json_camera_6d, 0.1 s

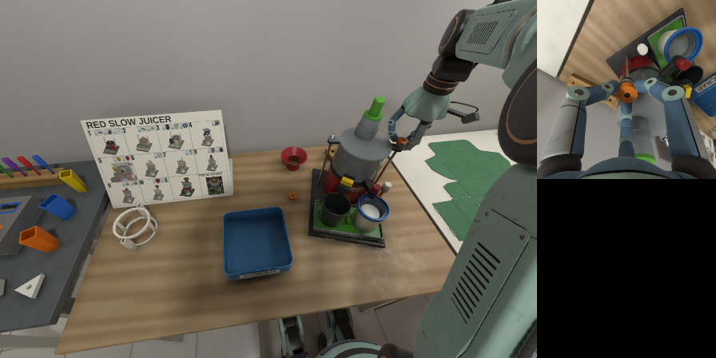R 373 -106 581, 0 63 78, -95 23 -19, 23, tips 0 -19 146, 18 10 146, -17 9 145. Base. Head -8 51. Camera 644, 0 -63 -78
{"arm": {"position": [0.373, -0.106, 0.581], "rotation": [0.302, 0.741, -0.600, -0.953, 0.234, -0.191], "gripper": 0.023, "thumb": [0.000, -0.019, 0.146], "index": [0.018, 0.010, 0.146], "middle": [-0.017, 0.009, 0.145]}, "base": [0.000, 0.000, 0.000], "head": [-0.139, 0.890]}

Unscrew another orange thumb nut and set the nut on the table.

{"arm": {"position": [0.373, -0.106, 0.580], "rotation": [0.696, 0.558, -0.452, -0.718, 0.540, -0.439], "gripper": 0.008, "thumb": [0.000, -0.007, 0.140], "index": [0.004, 0.000, 0.138], "middle": [-0.003, 0.003, 0.138]}, "base": [0.000, 0.000, 0.000], "head": [-0.136, 0.890]}
